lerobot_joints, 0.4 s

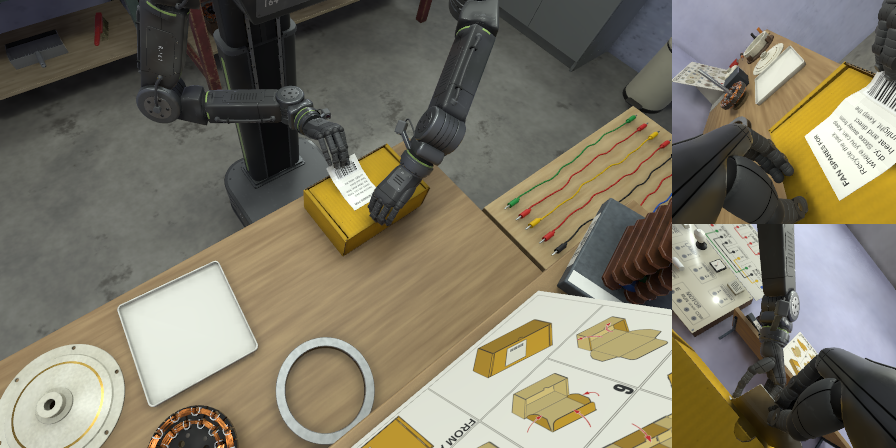R joints -7 26 -53 118 93 55 -97, 417 -69 105, 87 -7 -49, 49 14 86, 0, tips 13 33 104, 17 42 105, 3 41 105, -11 39 103, -23 39 92. L joints 84 12 -110 68 117 -36 -43, 553 -64 90, 4 0 -100, -12 99 -1, 24, tips 15 -22 104, 17 -57 105, 3 -59 105, -10 -60 102, -23 -62 92. Torso joints 752. Base. Camera 812 -419 778, -36 32 -88, 57 82 6
{"right_j1.pos": -6.8, "right_j2.pos": 26.4, "right_j3.pos": -52.9, "right_j4.pos": 118.0, "right_j5.pos": 92.8, "right_j6.pos": 55.5, "right_j7.pos": -97.2, "right_grip.pos": 0, "right_thumb_x.pos": 12.8, "right_thumb_y.pos": 33.3, "right_thumb_z.pos": 104.4, "right_index_x.pos": 17.2, "right_index_y.pos": 41.8, "right_index_z.pos": 105.3, "right_middle_x.pos": 2.9, "right_middle_y.pos": 41.3, "right_middle_z.pos": 104.7, "right_ring_x.pos": -10.8, "right_ring_y.pos": 38.5, "right_ring_z.pos": 102.5, "right_little_x.pos": -23.0, "right_little_y.pos": 39.5, "right_little_z.pos": 92.1, "left_j1.pos": 84.3, "left_j2.pos": 11.7, "left_j3.pos": -109.8, "left_j4.pos": 68.1, "left_j5.pos": 117.0, "left_j6.pos": -35.7, "left_j7.pos": -42.9, "left_grip.pos": 29, "left_thumb_x.pos": 14.5, "left_thumb_y.pos": -22.1, "left_thumb_z.pos": 104.1, "left_index_x.pos": 17.4, "left_index_y.pos": -57.3, "left_index_z.pos": 105.1, "left_middle_x.pos": 3.4, "left_middle_y.pos": -59.0, "left_middle_z.pos": 105.1, "left_ring_x.pos": -10.0, "left_ring_y.pos": -59.9, "left_ring_z.pos": 101.7, "left_little_x.pos": -23.1, "left_little_y.pos": -62.1, "left_little_z.pos": 91.7, "t1.pos": 751.6, "forward.pos": 0.0, "left.pos": 0.0, "turn_left.pos": 0.0}

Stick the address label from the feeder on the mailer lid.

{"right_j1.pos": -6.6, "right_j2.pos": 26.4, "right_j3.pos": -52.7, "right_j4.pos": 118.5, "right_j5.pos": 93.5, "right_j6.pos": 55.3, "right_j7.pos": -98.0, "right_grip.pos": 0, "right_thumb_x.pos": 14.7, "right_thumb_y.pos": 49.2, "right_thumb_z.pos": 97.9, "right_index_x.pos": 16.7, "right_index_y.pos": 33.9, "right_index_z.pos": 102.3, "right_middle_x.pos": 3.4, "right_middle_y.pos": 38.7, "right_middle_z.pos": 103.2, "right_ring_x.pos": -10.8, "right_ring_y.pos": 39.0, "right_ring_z.pos": 102.4, "right_little_x.pos": -23.1, "right_little_y.pos": 39.4, "right_little_z.pos": 92.1, "left_j1.pos": 83.8, "left_j2.pos": 11.6, "left_j3.pos": -109.8, "left_j4.pos": 67.5, "left_j5.pos": 116.9, "left_j6.pos": -35.6, "left_j7.pos": -43.5, "left_grip.pos": 32, "left_thumb_x.pos": 13.1, "left_thumb_y.pos": -20.6, "left_thumb_z.pos": 104.3, "left_index_x.pos": 17.4, "left_index_y.pos": -59.1, "left_index_z.pos": 105.6, "left_middle_x.pos": 3.4, "left_middle_y.pos": -58.9, "left_middle_z.pos": 105.5, "left_ring_x.pos": -10.1, "left_ring_y.pos": -59.8, "left_ring_z.pos": 101.8, "left_little_x.pos": -23.2, "left_little_y.pos": -62.8, "left_little_z.pos": 91.9, "t1.pos": 751.2, "forward.pos": -0.1, "left.pos": 0.1, "turn_left.pos": 0.0}
